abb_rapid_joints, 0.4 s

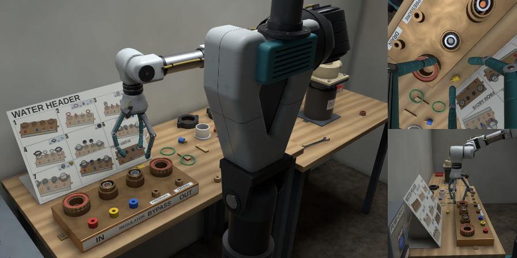R joints 68 28 -88 110 70 -89 69, 498 -21 128, -1 0 -100, 98 22 -1, 72, tips 0 -42 200, 36 21 200, -36 21 200. Torso joints 500. Base. Camera -439 560 787, 67 -58 -47, -65 -76 1
MoveAbsJ [68.2,28.3,-87.6,109.8,69.8,-88.9,68.8], vmax, fine, tool0;
g_MoveTo 71.5;
Set_thumb [0.0,-42.3,200.0];
Set_index [36.4,21.1,199.7];
Set_middle [-36.4,21.3,199.9];
Set_torso [500.1];
Set_base [0.0,0.0,0.0];

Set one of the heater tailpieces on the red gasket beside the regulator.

MoveAbsJ [65.6,41.4,-84.7,107.4,69.5,-85.2,71.1], vmax, fine, tool0;
g_MoveTo 72.1;
Set_thumb [0.0,-42.6,200.1];
Set_index [37.2,20.9,199.7];
Set_middle [-36.6,21.6,199.9];
